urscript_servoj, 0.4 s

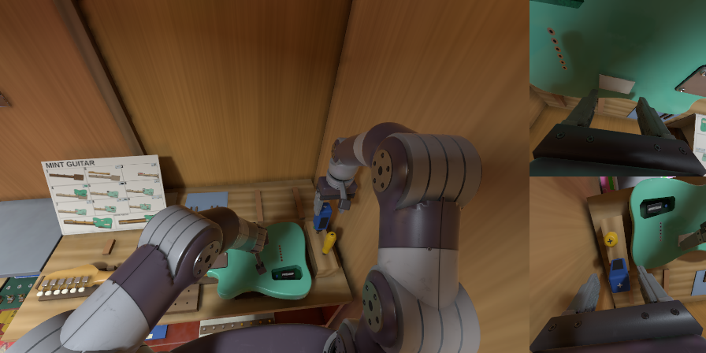R joints 9 10 22 98 0 49 -9, 431 -250 254, 1 0 -100, 0 100 0, 66. L joints -36 2 72 77 -77 18 111, 440 -9 108, 50 0 -86, -3 100 -2, 68. Torso joints 729. Base. Camera 23 -9 809, 71 -7 -70, -10 -99 0
servoj([0.1639, 0.1791, 0.3770, 1.7099, 0.0021, 0.8608, -0.1627]) # right
rq_move(76) # right
servoj([-0.6363, 0.0428, 1.2502, 1.3382, -1.3494, 0.3094, 1.9426]) # left
rq_move(69) # left
set_torso([0.729])
set_base([0.000, 0.000, 0.0000])

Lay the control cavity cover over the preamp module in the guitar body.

servoj([0.1635, 0.1695, 0.3947, 1.7026, 0.0019, 0.8594, -0.1621]) # right
servoj([-0.4448, 0.3742, 0.5997, 1.7145, -0.7250, 0.2805, 1.4717]) # left
set_torso([0.730])
set_base([0.000, 0.000, -0.0001])
